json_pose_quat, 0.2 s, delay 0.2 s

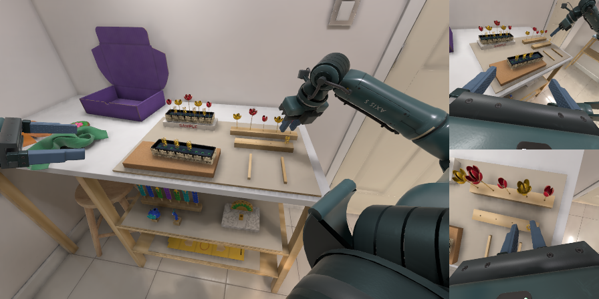R 390 -502 898, 42 -16 -89, -35 -94 0, 25. L 538 28 972, 7 -92 -38, -100 -7 0, 110. Base. Head -35 37. Camera 100 -50 1183, 65 -46 -60, -58 -82 0
{"right": {"position": [0.390, -0.502, 0.898], "rotation": [0.042, 0.958, -0.172, 0.226], "gripper": 0.025}, "left": {"position": [0.538, 0.028, 0.972], "rotation": [0.377, 0.608, -0.568, 0.407], "gripper": 0.110}, "base": [0.000, 0.000, 0.000], "head": [-0.616, 0.644]}

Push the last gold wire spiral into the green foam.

{"right": {"position": [0.386, -0.509, 0.856], "rotation": [0.043, 0.958, -0.175, 0.225]}}
